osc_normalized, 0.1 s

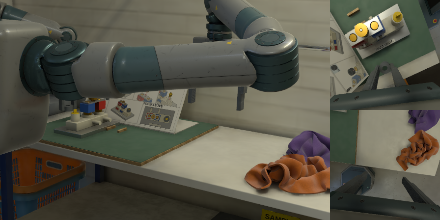R 417 -433 220, 0 0 -100, 0 -100 0, 128. L 628 255 70, 0 0 -100, -94 33 0, 39. Base. Camera -775 -967 495, 84 49 -23, 51 -86 4

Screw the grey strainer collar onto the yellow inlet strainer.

[0.000, 0.000, 0.000, 0.000, 0.000, 0.000, -1.00, -0.086, -0.105, 0.098, 0.000, -0.004, -0.115, 0.55, 0.000, 0.000, 0.000]
